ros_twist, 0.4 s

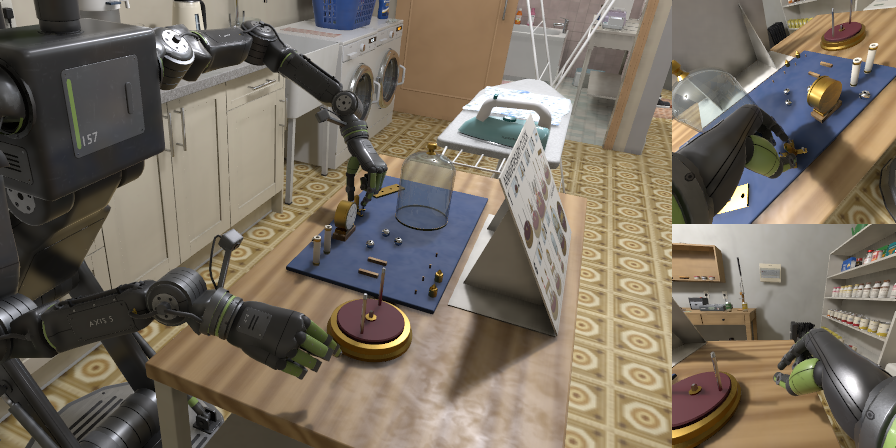R 590 -128 76, 58 50 -65, 82 -35 46, 0, tips 15 37 124, 16 57 126, 6 44 75, -10 40 66, -21 39 59. L 416 411 46, -5 -26 -96, -94 34 -4, 12, tips 15 -27 124, 15 -66 125, 6 -43 74, -10 -40 66, -21 -39 60. Base. Camera 814 -677 596, -34 81 -47, 91 41 6

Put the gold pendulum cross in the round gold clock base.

right_twist: {linear: {x: 0.000, y: 0.000, z: 0.000}, angular: {x: 0.00, y: 0.00, z: 0.00}}
right_gripper: {position: 0.000}
right_thumb: {thumb_x: 0.000, thumb_y: 0.000, thumb_z: 0.000}
right_index: {index_x: 0.000, index_y: 0.000, index_z: 0.000}
right_middle: {middle_x: 0.000, middle_y: 0.000, middle_z: 0.000}
right_ring: {ring_x: 0.000, ring_y: 0.000, ring_z: 0.000}
right_little: {little_x: 0.000, little_y: 0.000, little_z: 0.000}
left_twist: {linear: {x: 0.000, y: 0.000, z: 0.000}, angular: {x: 0.00, y: 0.00, z: 0.00}}
left_gripper: {position: 0.005}
left_thumb: {thumb_x: 0.000, thumb_y: -0.014, thumb_z: -0.002}
left_index: {index_x: 0.001, index_y: 0.011, index_z: -0.002}
left_middle: {middle_x: 0.000, middle_y: 0.000, middle_z: 0.000}
left_ring: {ring_x: 0.000, ring_y: 0.000, ring_z: 0.000}
left_little: {little_x: 0.000, little_y: 0.000, little_z: 0.000}
cmd_vel: {linear: {x: 0.000, y: 0.000}, angular: {z: 0.000}}
